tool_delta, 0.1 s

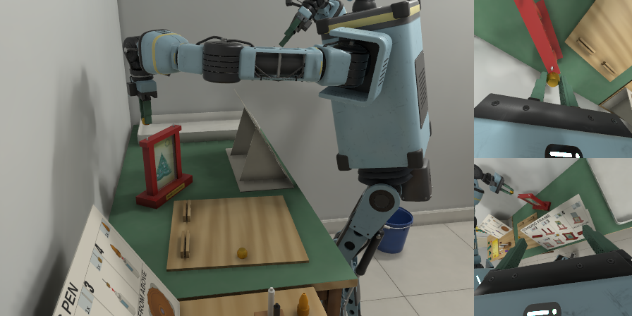R 186 187 1684, -63 68 -38, -7 43 90, 110. L -279 367 1222, 0 100 0, 48 0 -88, 25. Base. Camera 652, 0 38 93, 100 1 0

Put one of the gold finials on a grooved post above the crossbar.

R500499500 L498499517500500497475 B500500500
